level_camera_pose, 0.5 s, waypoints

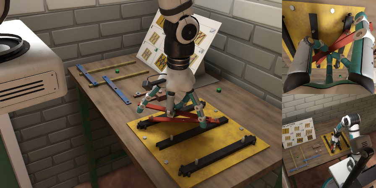R 95 441 630, -1 100 0, 36 0 93, 16, tips 0 -17 133, 95 -31 143, 7 14 131, -8 14 132, -91 -30 144. Base. Camera 512, 0 52 86, 100 0 0
R524610408499600500536500593016t500500500i500500500m500500500r500500500l500500500 B500500500

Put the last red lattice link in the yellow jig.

R545614392500600500508500600001t500512491i496502502m502490495r498488494l501501501
